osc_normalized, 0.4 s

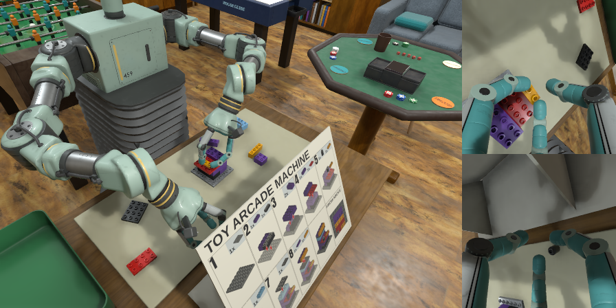R 725 -251 82, 50 39 -78, -61 -48 -63, 32, tips 0 -24 147, 20 12 147, -21 12 146. L 564 -115 102, 4 -59 -81, 5 -81 59, 25, tips 0 19 145, 19 -9 146, -20 -10 146. Base. Camera 957 -500 656, -45 56 -69, 75 66 5

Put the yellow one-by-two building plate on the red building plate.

[0.000, 0.000, 0.000, 0.000, 0.000, 0.000, 0.55, 0.000, 0.000, 0.000, 0.000, 0.000, 0.000, 0.000, 0.000, 0.000, -0.003, -0.003, -0.085, 0.024, 0.012, -0.020, 0.85, 0.000, 0.000, 0.000, 0.000, 0.000, 0.000, 0.000, 0.000, 0.000, 0.000, 0.000, 0.000]
